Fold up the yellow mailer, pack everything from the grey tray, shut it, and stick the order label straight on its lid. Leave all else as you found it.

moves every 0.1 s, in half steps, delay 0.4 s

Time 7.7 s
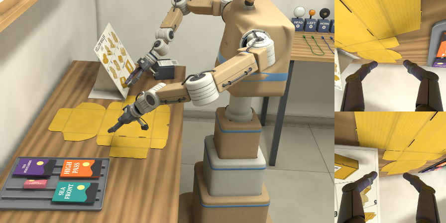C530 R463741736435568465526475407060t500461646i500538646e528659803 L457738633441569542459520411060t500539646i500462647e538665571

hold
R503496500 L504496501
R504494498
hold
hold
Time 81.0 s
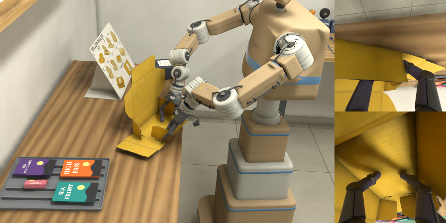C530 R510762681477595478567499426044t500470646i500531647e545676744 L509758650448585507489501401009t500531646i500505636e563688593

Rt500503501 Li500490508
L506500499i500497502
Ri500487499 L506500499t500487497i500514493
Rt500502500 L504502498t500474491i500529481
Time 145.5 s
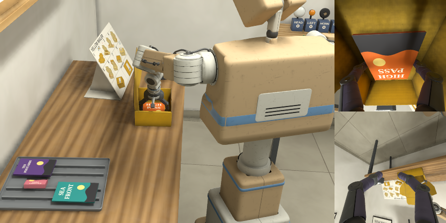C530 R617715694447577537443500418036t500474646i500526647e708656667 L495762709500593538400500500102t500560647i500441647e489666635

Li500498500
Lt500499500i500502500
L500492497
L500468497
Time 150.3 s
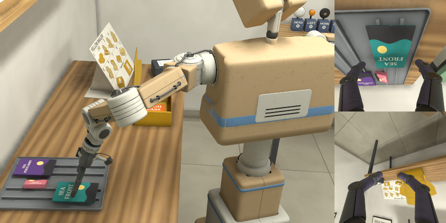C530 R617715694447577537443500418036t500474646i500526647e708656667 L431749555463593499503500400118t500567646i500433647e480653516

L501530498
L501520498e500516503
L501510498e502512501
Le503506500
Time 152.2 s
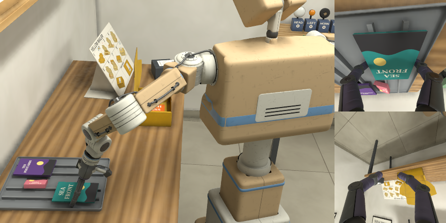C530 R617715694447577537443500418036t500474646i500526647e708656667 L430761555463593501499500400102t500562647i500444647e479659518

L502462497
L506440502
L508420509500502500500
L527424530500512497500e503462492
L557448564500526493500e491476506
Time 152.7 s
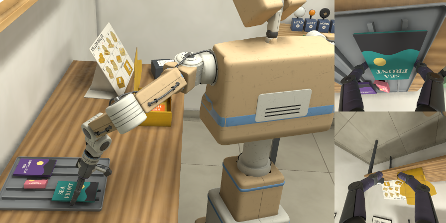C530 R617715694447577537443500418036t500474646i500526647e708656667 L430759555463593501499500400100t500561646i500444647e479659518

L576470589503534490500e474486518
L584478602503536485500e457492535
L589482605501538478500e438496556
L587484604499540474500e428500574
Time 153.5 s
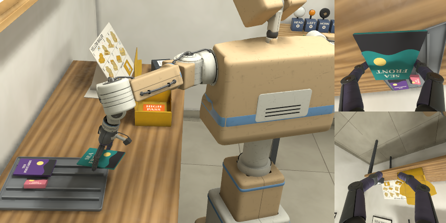C530 R617715694447577537443500418036t500474646i500526647e708656667 L455740584480597513463505407100t500561646i500445647e469648527

L590484607485540497500
L593484606491542506500e493494711
Re500502500 L593482603499542514500e524468709
L587482604510540517500e555444692
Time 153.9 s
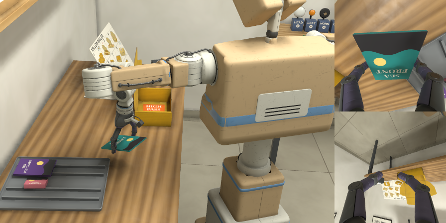C530 R617715694448577537443500418036t500474646i500526647e708656667 L474738607499600506438504422100t500561646i500445647e453650559

L575486607519540514500e565444648
L554490615529540511500e554470595
L533494624532540507500e532500551
L508500630529538504500e508522516
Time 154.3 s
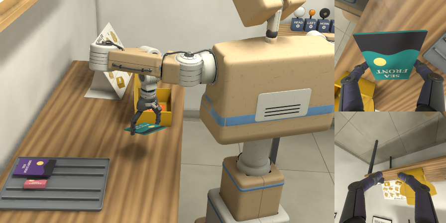C530 R617716694448577537443500418036t500474646i500526647e708656667 L491735627493600504419496441100t500561646i500445647e454648593

L490504634522538501500
L483504634517536500500
L480504632513534500500
L480508627507530500500
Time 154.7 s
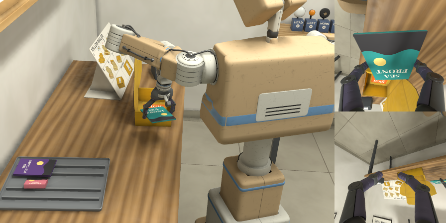C530 R617715694447577537443500418036t500474646i500526647e708656667 L501734654489596525406498466100t500561646i500445647e466641617

L482510616504522501500
L484514603504512501500e551518552
L487516585503506500500e555516550
L489514569
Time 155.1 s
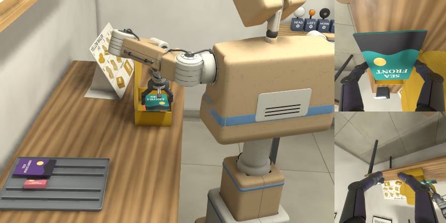C530 R617715694447577537443500418036t500474646i500526647e708656667 L498736683497593536400500491100t500561646i500445647e468646620

L490510544
L493504517
L494498501
hold
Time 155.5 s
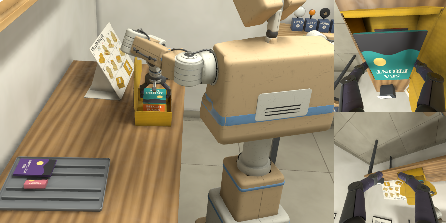C530 R617715694447577537443500418036t500474646i500526647e708656667 L496739704500593536400500500100t500561646i500445647e478649631

L498498496503500500500
hold
hold
hold
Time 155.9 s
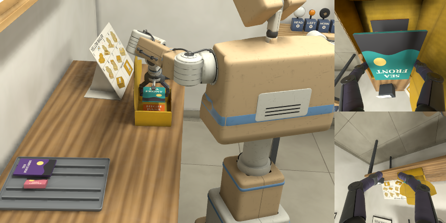C530 R617715694447577537443500418036t500474646i500526647e708656666 L495740708500593537400500500100t500561646i500445647e483651634

hold
hold
L498498493
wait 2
L500498497
hold
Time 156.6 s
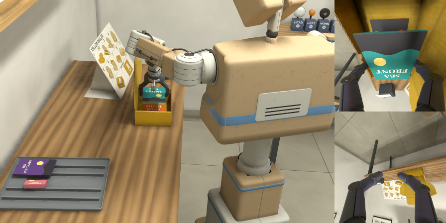C530 R617715694447577537443500418036t500474646i500526647e708656666 L495740708500593538400500500100t500561646i500445647e482651634

L500500497
L501516496
L501540496
L500558497
L500568497
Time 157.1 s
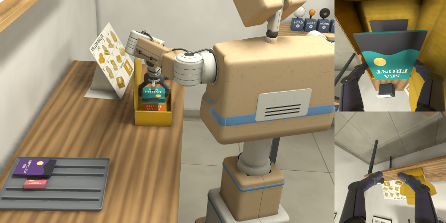C530 R617715694447577537443500418036t500474646i500526647e708656667 L495741708500593538400500500100t500561646i500445647e482651633

L500562497
L500548497
L501532496
L501524496
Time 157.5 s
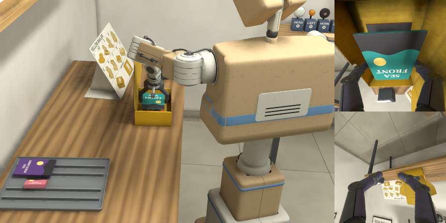C530 R617715694447577537443500418036t500474646i500526647e708656667 L495751708500593537400500500100t500561646i500445647e484657634

L500512497
L500504497
hold
hold
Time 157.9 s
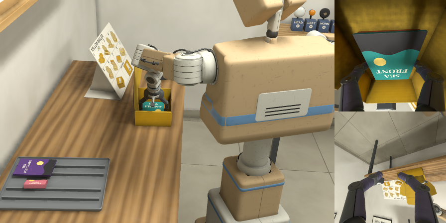C530 R617715694447577537443500418036t500474646i500526647e708656667 L495761708500593537400500500100t500561646i500445647e487665635

L500498497500500500500
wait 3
L500496497
hold
hold
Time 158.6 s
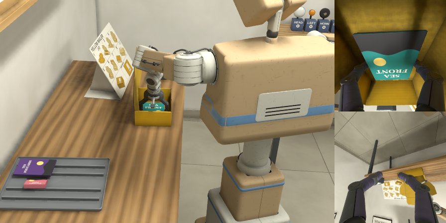C530 R617716694447577537443500418036t500474646i500526647e708656667 L495762708501593538400501500100t500561646i500444647e488666635

hold
Lt500489501i500515500
Lt500496501i500505501
Lt500501500i500499500
Lt500503500i500497500
Lt500505500i500496500
Lt500507500i500492500
Lt500503500
Lt500499500i500496500
L501494496t500498500
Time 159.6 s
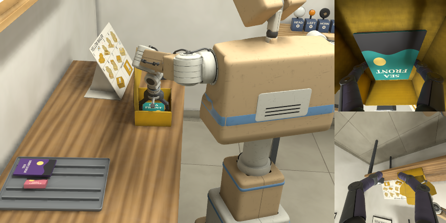C530 R617715694447577537443500418036t500474646i500526647e708656667 L495762708501593538400501500106t500564646i500441647e488666635

L499474494
L498446496499500502500
L500416497
L500396493
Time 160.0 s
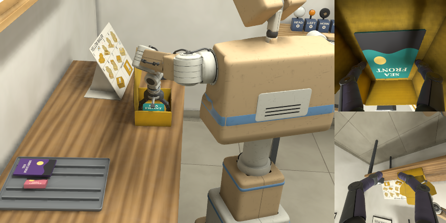C530 R617715694447577537443500418036t500474646i500526647e708656666 L495762708501593538400501500115t500566646i500435647e488666635

L505402466
L509424437
L512450427e454462461
L511476431498498499500
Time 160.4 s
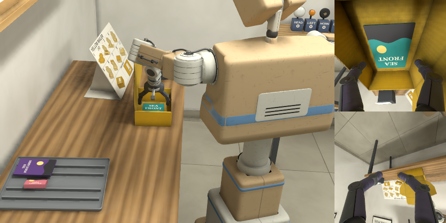C530 R617715694447577537443500418036t500474646i500526647e708656666 L495749708500593538400500500115t500566646i500435647e484659634

L510490433498492499500
L511496428498486499500
L511498408497480500500
L512496390496476499500e477492471
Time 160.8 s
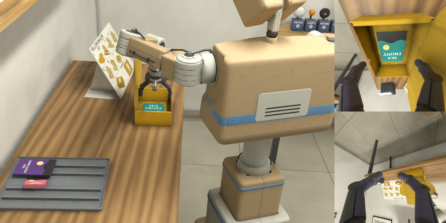C530 R617715693447577537443500418036t500474646i500526647e709656666 L497735696499592538400500500115t500566646i500435647e474648627

L514496373492470497500e481488476
L514496366488468496500
L501496364480464497500e496474489
L481496367474462495500e491470481
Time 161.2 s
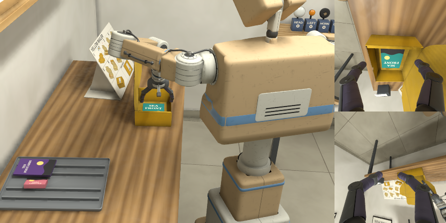C530 R617715694447577537443500418036t500474646i500526647e708656666 L499734676494593537401500485115t500566646i500435647e466646618

L446496381478462493500e466482435
L412496400483462493500
L390498416496462495500
L381500429507464500500
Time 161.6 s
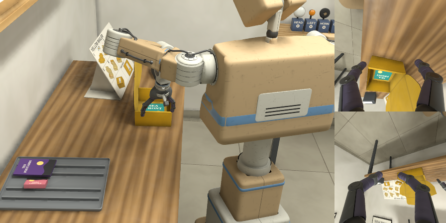C530 R617715694447577537443500418036t500474646i500526647e708656666 L499733651489596526407500464115t500566646i500435647e464643614

L378500437511466508500
L378498440512466514500
L378498442511466516500
L375498440509466514500
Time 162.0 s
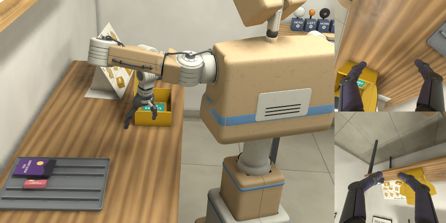C530 R617715694447577537443500418036t500474646i500526647e709656666 L480733630488598517421501439115t500566646i500435647e453643591

L375498440506466512500
L375498440503466510500e522518449
L376496443500466507500e513514472
L374496444501466506500e507506488
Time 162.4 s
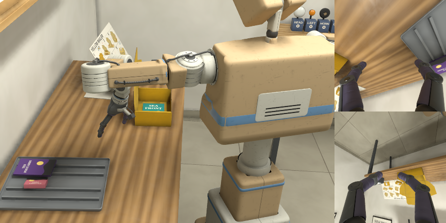C530 R617715693447577537443500418036t500474646i500526647e708656666 L453733618476595521438501421115t500566646i500435647e453650559

L376496446499466504500e499502502
L376496443499464504500
L377498444500466503500
L382504448500468503500
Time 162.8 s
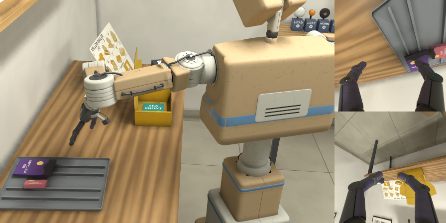C530 R617715693447577537443500418036t500474646i500526647e708656667 L425733605467593515460501409115t500566646i500435647e458655545

L410530461498474503500
L441556476499484504500
L468562489499492504500
L488556496
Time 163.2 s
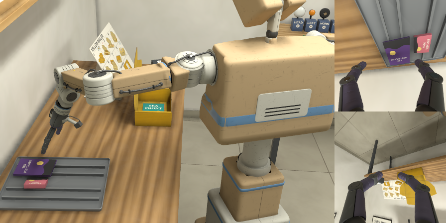C530 R617715693447577537443500418036t500474646i500526647e708656667 L398734593465593507484501401115t500566646i500435647e457654547

L500532503
L503510502
hold
hold
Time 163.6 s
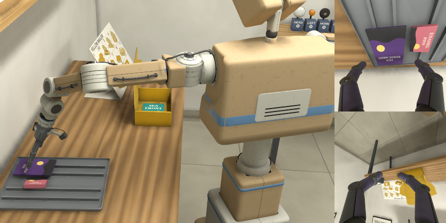C530 R617715694447577537443500418036t500474646i500526647e708656667 L387746588464593502495500400115t500566646i500435647e453652560

hold
hold
L503496502
L505494504
hold
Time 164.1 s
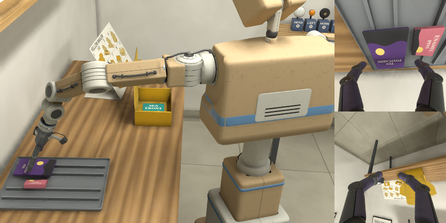C530 R617715693447577537443500418036t500474646i500526647e708656667 L387750588463593502495500400115t500566646i500435647e452653563

hold
L503496500
hold
L500496500t500499500i500502500
L482504501500496500500t500495501i500507502
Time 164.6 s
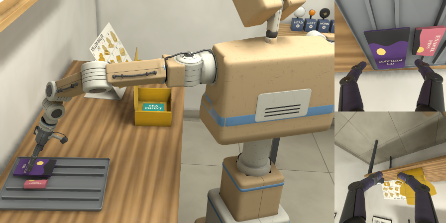C530 R617715693447577537443500418036t500474646i500526647e708656667 L387749588463593502495500400115t500566646i500435647e452653563

L465516504500492500500t500499500i500501500
L472530507i500499500
L490540503
L501538498500498503500e506540519
L504528498
L504512495
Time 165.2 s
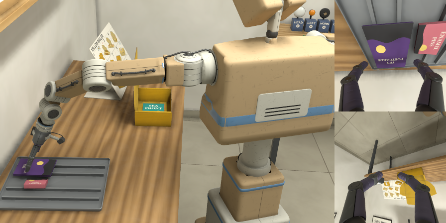C530 R617715693447577537443500418036t500474646i500526647e708656667 L383751589463593501497500400108t500563647i500439648e452655571

L503500500
hold
hold
hold
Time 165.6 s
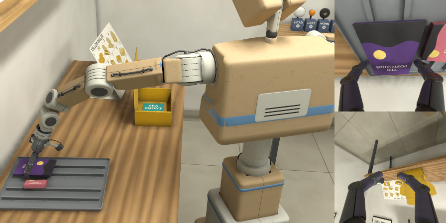C530 R617715693447577537443500418036t500474646i500526647e708656667 L381760589463593500499500400112t500565646i500436647e453662576

hold
L502496497
hold
hold
L504496498
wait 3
Lt500488500i500511500
hold
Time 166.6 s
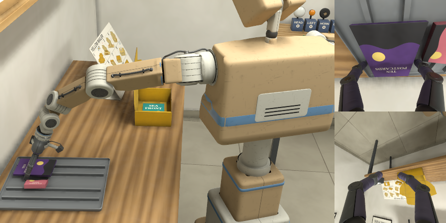C530 R617715693447577537443500418036t500474646i500526647e708656667 L381761589462593500499500400112t500565646i500436647e453663576

Li500510500
Lt500501501i500502501
Lt500496501i500512502
Lt500489501i500521501
Lt500487501i500520501
Lt500484500i500522499
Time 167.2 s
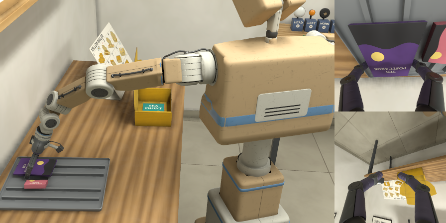C530 R617715693447577537443500418036t500474646i500526647e708656667 L381761589462593500499500400097t500557646i500443647e453663576

L502484497t500484500i500522499
L501462498
L506440502
L513424502500502500500
L539428511501510498500
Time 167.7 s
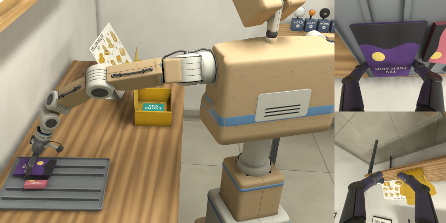C530 R617715693447577537443500418036t500474646i500526647e708656667 L381760589462593500499500400094t500556647i500445648e453662576

L576452529501520498500
L605468543500526500500
L616478548498530499500
L622484550498532499500
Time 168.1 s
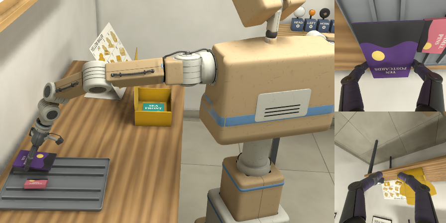C530 R617715694447577537443500418036t500474646i500526647e708656666 L382750590462592500498500400094t500555647i500445647e452655569

L624486552501532498500
L626486551501534498500
L623486549500532497500
L626486551501532496500
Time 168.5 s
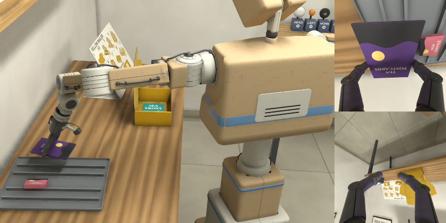C530 R617715693447577537443500418036t500474646i500526647e708656666 L402742598463592507480500402094t500555647i500445647e455652553

L628488552499534494500
L624488552498532493500
L628486552494532491500
L628486552491532488500
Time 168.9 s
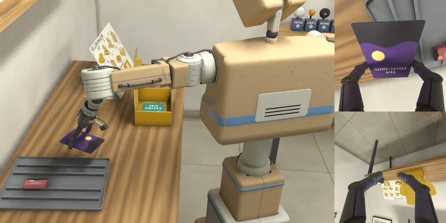C530 R617715693447577537443500418036t500474646i500526647e708656667 L428740609465592516458499409094t500555647i500445647e456651549

L624488552488532486500e488492623
L625488553485534487500e499480643
Re500502500 L627486554483534490500e520462661
L623486559486534495500e542454668
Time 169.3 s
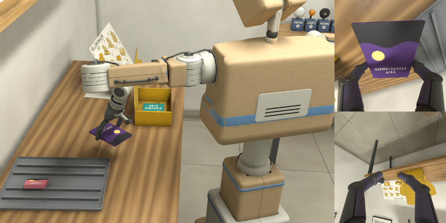C530 R617715693447577537443500418036t500474646i500526647e708656667 L455737621473594522437500422094t500555647i500445647e453651561

L616486568497536500500e562460658
L590492584509536504500e557492614
L554498605519538504500e537510565
L521502623520540503500
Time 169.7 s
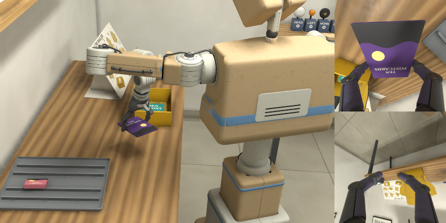C530 R617715694447577537443500418036t500474646i500526647e708656667 L484735634486598517418499442094t500555647i500445647e456644600

L497502625517536500500
L486504627513534500500
L481504630510534500500
L481506623507528500500e527512535
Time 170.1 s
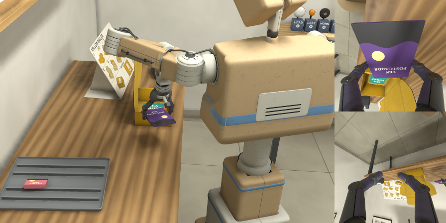C530 R617716694447577537443500418036t500474646i500526647e708656667 L501734655489595528406498467094t500555647i500445647e465644617

L484508613506520499500e541510545
L487512602503512500500e551514552
L487514588503506500500
L489514576
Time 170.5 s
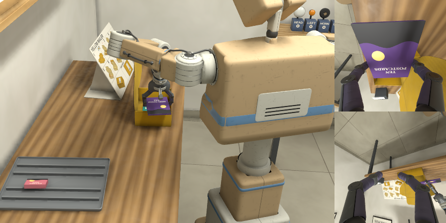C530 R617715694447577537443500418036t500474646i500526647e708656667 L499735679496593535401500489094t500555647i500445647e467647619

L490512560502500501500
L493506542
L497502518
hold
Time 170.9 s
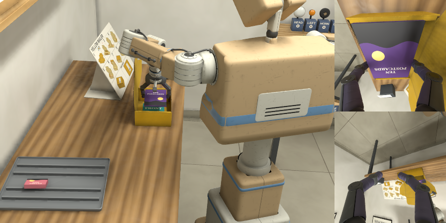C530 R617716694447577537443500418036t500474646i500526647e708656667 L496738702500593537400500499094t500555647i500445647e477650630

hold
hold
hold
L498498496
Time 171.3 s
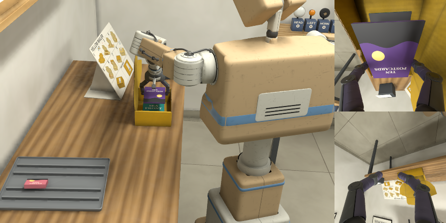C530 R617716694447577537443500418036t500474646i500526647e708656667 L495740712500593537400500500094t500555647i500445647e486653636

L495498496
L496498495
hold
hold
hold
